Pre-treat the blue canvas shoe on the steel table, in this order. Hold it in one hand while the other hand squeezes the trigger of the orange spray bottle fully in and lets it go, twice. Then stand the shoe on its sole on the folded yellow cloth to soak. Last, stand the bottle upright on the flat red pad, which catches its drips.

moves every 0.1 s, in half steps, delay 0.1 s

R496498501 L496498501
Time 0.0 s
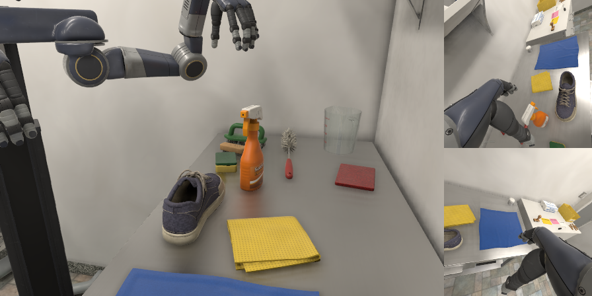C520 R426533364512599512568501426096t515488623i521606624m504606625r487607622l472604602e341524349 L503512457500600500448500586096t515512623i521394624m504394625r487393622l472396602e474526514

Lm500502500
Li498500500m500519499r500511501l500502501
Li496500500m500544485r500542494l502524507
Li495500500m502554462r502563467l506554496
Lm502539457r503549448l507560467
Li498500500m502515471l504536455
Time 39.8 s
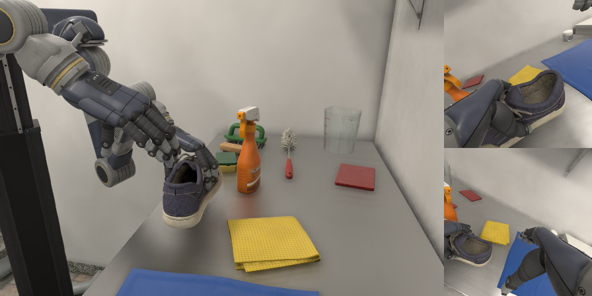C520 R466548374512597523597493478096t515487623i521605624m504606626r487607622l472604602e363534361 L482581416509594468403516519070t516496625i521409627m503412625r488410622l472402606e424599477

L553426459
L563442450502502499500
L569458447501502498500
L573476448499502498500
L571492448t498455491l501501500e537468482
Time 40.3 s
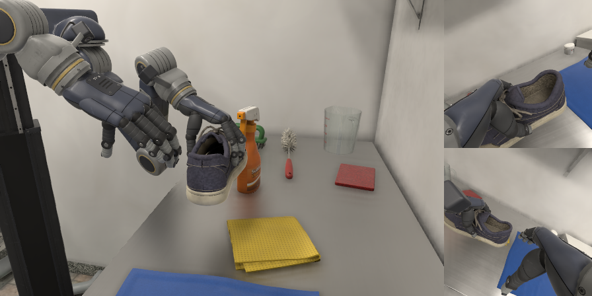C520 R466549374512597523597493478096t515487623i521605624m504606626r487607622l472604602e363534361 L497564404508595469403515521070t516496625i521410627m504412625r488410622l472402606e455584468

L564506452499502498500e526476487
L557514458e515486488
Re499494498 L547518467t497455491l500502501e510490489
L538516473
L527512478
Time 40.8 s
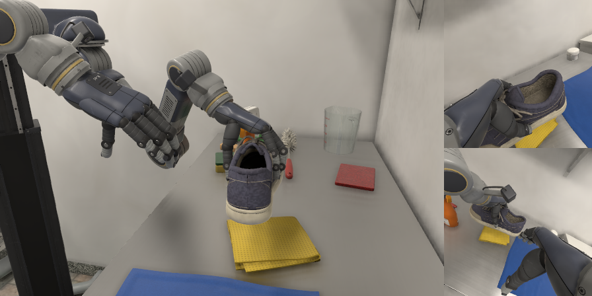C520 R466549374512597523597493478096t515487623i521605624m504606626r487607622l472604602e363533360 L514567391507595468404515522070t516496625i521410627m504412625r487410622l472402606e462578463

L521510484499502498500
L513506493l501501500
L504500499499500498500
hold
R496498501 L494496502
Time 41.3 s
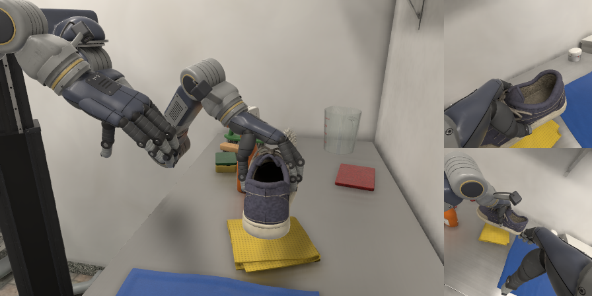C520 R466549374512597523597493478096t515487623i521605624m504606626r487607622l472604602e363533360 L520570387507594468404515523070t516496625i521410627m504412625r487410622l472402606e462577462

hold
L496496501
hold
hold
Lt496455491i500511501
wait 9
Lt495455491m501513499l501500500
hold
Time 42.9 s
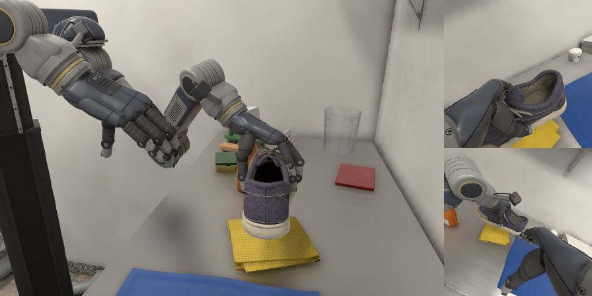C520 R466549374512597523597493478096t515487623i521605624m504606626r487607622l472604602e363533360 L520570387507594468404515523070t516496625i521410627m504412625r487410622l472402606e462577462

hold
Ll500499500
hold
Lt499456491l500499499
Lt501456491m502515498l500498499
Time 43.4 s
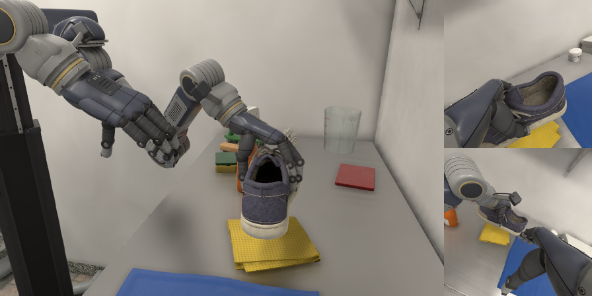C520 R466549374512597523597493478096t515487623i521605624m504606626r487607622l472604602e363533360 L520570387507594468404515523070t512496625i521410627m504411626r488409622l473400604e462577462

Lr500509500l499496498
Lt502456491m501515498l499499500
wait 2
Lt504456491l500501501
hold
Lt504456491r499509500l500502501
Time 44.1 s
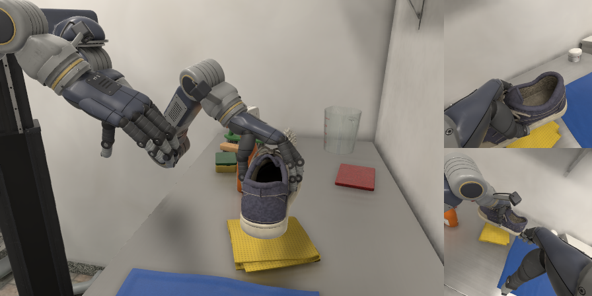C520 R466549374512597523597493478096t515487623i521605624m504606626r487607622l472604602e363533360 L520570387507594468404515523070t512495625i521410627m504411626r488408622l472397603e462577462

Ll500502501
hold
Lr500509500l500502501
hold
hold
